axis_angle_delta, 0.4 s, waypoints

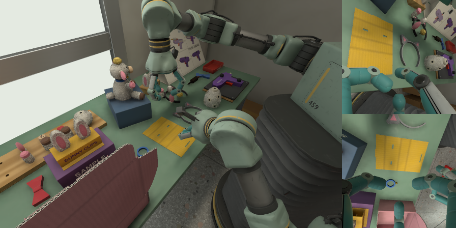R 578 -147 190, -5 10 -99, -42 90 12, 47, tips 0 -31 132, 27 16 133, -27 16 133. L 480 -72 118, 9 -77 -64, -6 -64 77, 10, tips 0 0 147, 17 -10 108, -17 -10 108. Base. Camera 617 318 516, -11 -74 -66, -99 12 2

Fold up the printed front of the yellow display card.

right position: -0.2 0.0 -10.4; rotation: 0.14 0.58 -0.80 0.4; gripper: 4.8; thumb: 0.0 0.0 0.1; index: 0.0 0.0 0.0; middle: 0.0 0.0 0.0
left position: 1.1 -0.7 -5.6; rotation: -0.01 0.57 0.82 9.6; gripper: 0.9; thumb: 0.0 0.0 0.0; index: 0.0 0.0 0.0; middle: 0.0 0.0 0.1
base: 0.0 -0.1 0.0
